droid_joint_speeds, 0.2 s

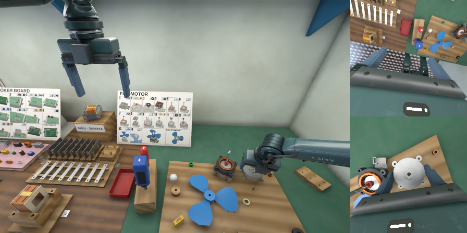R joints 91 50 -119 95 -114 55 72, 532 -300 74, 33 -10 -94, -26 -97 1, 79. L joints 137 36 -116 87 126 -97 44, 459 205 439, 0 0 -100, 0 -100 0, 110. Torso joints 439. Base. Camera 119 4 588, 84 4 -54, 5 -100 0

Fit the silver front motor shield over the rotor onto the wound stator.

[0.42, 0.20, 0.17, 0.30, 0.32, 0.45, -0.21, 0.36, 0.00, 0.00, 0.00, 0.00, 0.00, 0.00, 0.00, 0.00, 0.001, 0.000, 0.000, 0.00]
